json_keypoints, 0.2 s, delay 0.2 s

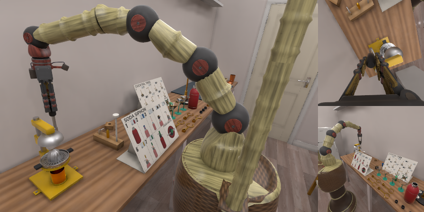R 762 178 333, 0 0 -100, -86 51 0, 27. Base. Camera 66 613 652, 35 -85 -39, -91 -41 7
{"arm": {"points": [761.8, 177.6, 452.7, 782.0, 166.0, 332.6, 741.9, 190.1, 332.7]}, "base": [0.0, 0.0, 0.000]}

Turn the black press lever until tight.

{"arm": {"points": [759.1, 176.8, 451.6, 763.1, 156.6, 331.6, 756.0, 197.2, 331.7]}, "base": [-0.1, 0.0, 0.000]}
